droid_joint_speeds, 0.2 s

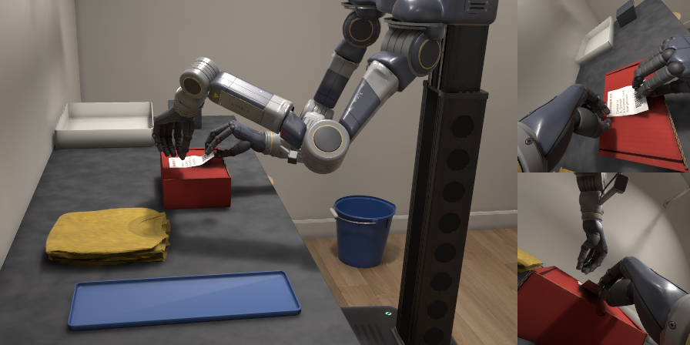R joints 17 23 -90 86 104 68 -83, 509 56 880, 86 6 -50, 50 4 87, 0, tips 15 42 124, 21 52 125, 4 53 125, -12 49 121, -28 50 109. L joints 29 56 -49 73 66 -79 -37, 584 111 898, 2 -4 -100, -49 87 -5, 8, tips 15 -35 124, 21 -58 125, 4 -58 125, -12 -59 122, -28 -61 109. Torso joints 541. Base. Camera 550 1546 1355, -10 -94 -33, -99 10 3

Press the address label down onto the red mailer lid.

[0.00, 0.00, 0.00, 0.00, 0.00, 0.00, 0.00, 1.00, 0.000, 0.000, 0.000, 0.000, 0.000, 0.000, 0.000, 0.000, 0.000, 0.000, 0.000, 0.000, 0.000, 0.000, 0.000, -0.33, -0.03, -0.04, -0.16, -0.15, 0.24, 0.15, 0.92, 0.000, 0.000, 0.000, 0.000, 0.000, 0.000, 0.000, 0.000, 0.000, 0.000, 0.000, 0.000, 0.000, 0.000, 0.000, 0.000, 0.000, 0.000, 0.00]
